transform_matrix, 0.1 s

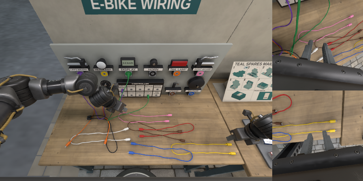R 324 -490 954, 10 1 -99, 10 -99 0, 28. L 486 76 977, 25 -37 -90, -56 -81 18, 28. Base. Head 0 52. Camera 126 1 1595, 62 0 -78, 0 -100 0
right matrix: 0.990 0.101 0.100 0.324 0.100 -0.995 0.014 -0.490 0.101 -0.004 -0.995 0.954; gripper: 0.028
left matrix: 0.788 -0.565 0.246 0.486 -0.463 -0.806 -0.368 0.076 0.406 0.177 -0.897 0.977; gripper: 0.028
base: 0.000 0.000 0.000
head: 0.000 0.900

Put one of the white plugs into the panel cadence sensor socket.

left matrix: 0.614 -0.756 0.227 0.453 -0.639 -0.645 -0.419 0.092 0.463 0.112 -0.879 0.929
